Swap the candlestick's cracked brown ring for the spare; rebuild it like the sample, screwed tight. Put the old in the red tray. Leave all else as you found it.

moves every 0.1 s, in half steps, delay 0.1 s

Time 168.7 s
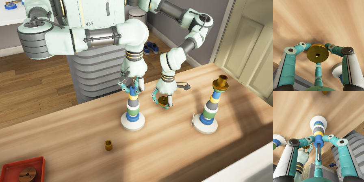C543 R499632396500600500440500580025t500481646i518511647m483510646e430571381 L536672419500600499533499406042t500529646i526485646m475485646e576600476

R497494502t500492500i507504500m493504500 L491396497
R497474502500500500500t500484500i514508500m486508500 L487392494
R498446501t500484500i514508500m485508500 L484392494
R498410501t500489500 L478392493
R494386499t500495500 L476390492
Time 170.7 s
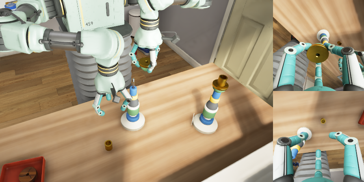C543 R480629369500600500401500516066t500459646i535521647m465520646e410565378 L509608403500600500533500405042t500529646i526485646m475485646e558560452

R484600484500450500500 L443502468
R486602483498450501500 L461500481
R485602481498450501500
R486602483500452500500
R487598484500452500500
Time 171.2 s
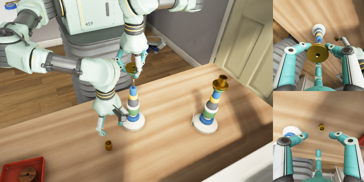C543 R477651364500600500402500479066t500459646i535521647m465520646e409578376 L498609396501600500532500405042t500529646i526485646m475485646e549560444

R488584486499458498500
R491568489499466498500
R493542493499478498500
R496522498
R498506501
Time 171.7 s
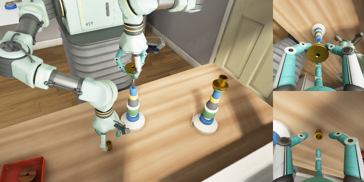C543 R475665362500600500410500457066t500459646i535521647m465520646e409585377 L498609396500600500532500405042t500529646i526485646m475485646e549560444

hold
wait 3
R501496504 L502496503
R502496503 L503498505
hold
R502496503
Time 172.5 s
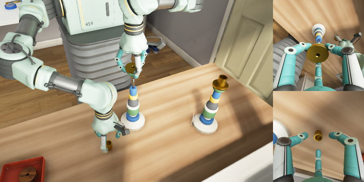C543 R475666362500600500411500455066t500459646i535521647m465520646e409585377 L499609397500600500532500405042t500529646i526485646m475485646e549560445

hold
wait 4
R498518504t500508500i493496500m507496500 L500504500
R496538505t500511500i490494500m510494500 L499512498
R496552505t500511500i490494500m510494500 L498518497
R498550504t500511500i490494500m510494500 L499518498501500502500
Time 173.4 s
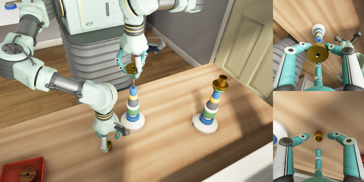C543 R475670362500600500411500455049t500468646i529517647m472516647e410588377 L499610396500600500532500405042t500529646i526485646m475485646e549561444

R499534503t500511500i490494500m510494500 L498518501
Rt500511500i490494500m510494500 L499520503
R499506503t500502499i496497498m504498498 L501530504
Rt500504497i493496496m506497496 L501540504
Rm507496496 L499548503t500494498i492504497m506504499
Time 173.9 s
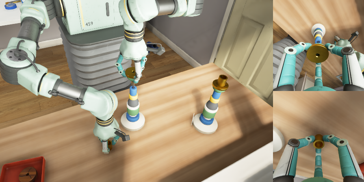C543 R475675362500600500411500455027t500479646i519511647m482510646e410591377 L499615396500600500532500405042t500529646i526485646m475485646e550565444

Rt500506498i492496497m507496497 L499544503
L499538503
Ri493495497 L499528503
Rm508496497
Ri492495497
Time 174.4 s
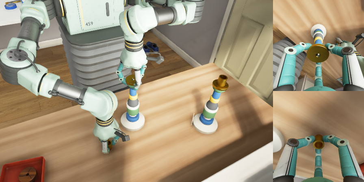C543 R475675362500600500410500455025t500480646i518511646m482510645e410591377 L499624396500600500532500405042t500528646i525485646m474485646e550570444

Rt500506498 L499500503
Ri492495496
hold
hold
L499498503500498500500t500497499i496502499m504502499
Lt500501500i500501500m501500500
